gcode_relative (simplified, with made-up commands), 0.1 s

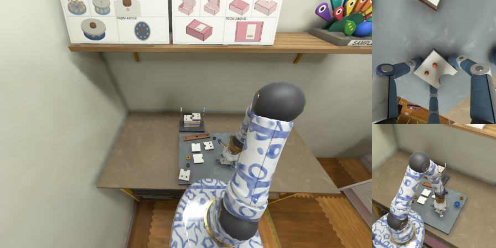R 363 -88 39, 7 4 -100, 13 -99 -3, 63, tips 0 -37 145, 35 18 146, -37 20 146. Base. Camera 18 152 776, 66 1 -75, 1 -100 0

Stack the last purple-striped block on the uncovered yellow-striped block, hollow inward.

G91 G1 X0.1 Y0.1 Z7.1 A0.0 B0.0 C0.0 S46.8
M100 (index) -1.5 -0.2 0.6
